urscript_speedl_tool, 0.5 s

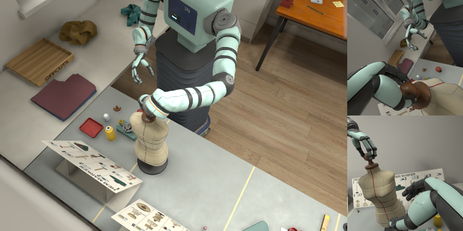R -92 861 737, 54 56 -63, -76 0 -66, 50, tips 13 8 105, 17 71 105, 3 70 105. L -67 780 505, -1 100 0, 60 1 -80, 23, tips 13 -22 104, 19 -58 105, 4 -58 104. Base. Camera 1263, 3 85 53, 100 -3 0

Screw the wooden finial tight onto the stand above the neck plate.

speedl(in_tool([0.000, 0.001, 0.000, 0.00, 0.00, 0.00]), a=5) # right
rq_move(96) # right
set_thumb([0.000, 0.000, 0.000]) # right
set_index([0.000, 0.000, 0.000]) # right
set_middle([0.000, 0.000, 0.000]) # right
speedl(in_tool([-0.003, -0.001, -0.004, 0.01, 0.01, -0.47]), a=5) # left
rq_move(168) # left
set_thumb([-0.001, 0.034, 0.009]) # left
set_index([0.001, -0.020, 0.004]) # left
set_middle([-0.001, -0.017, 0.004]) # left
set_base([0.000, 0.000, 0.000])
